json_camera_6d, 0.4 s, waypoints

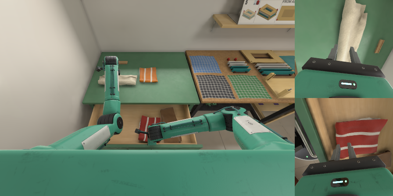R 13 264 768, -14 40 91, 1 -91 41, 24. L -253 -156 875, -18 29 94, 0 -96 29, 40. Base. Head 0 55. Camera 1505, 0 -57 -82
{"right": {"position": [0.013, 0.264, 0.768], "rotation": [-0.991, -0.063, -0.122, 0.009, -0.914, 0.406], "gripper": 0.024}, "left": {"position": [-0.253, -0.156, 0.875], "rotation": [-0.984, -0.052, -0.170, 0.001, -0.957, 0.290], "gripper": 0.040}, "base": [0.000, 0.000, 0.000], "head": [0.000, 0.961]}

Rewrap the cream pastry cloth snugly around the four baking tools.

{"right": {"position": [0.013, 0.214, 0.725], "rotation": [-0.991, -0.056, -0.119, 0.008, -0.926, 0.377], "gripper": 0.024}, "left": {"position": [-0.253, -0.156, 0.876], "rotation": [-0.984, -0.053, -0.170, 0.001, -0.957, 0.290], "gripper": 0.040}, "base": [0.000, 0.000, 0.000], "head": [0.000, 0.961]}
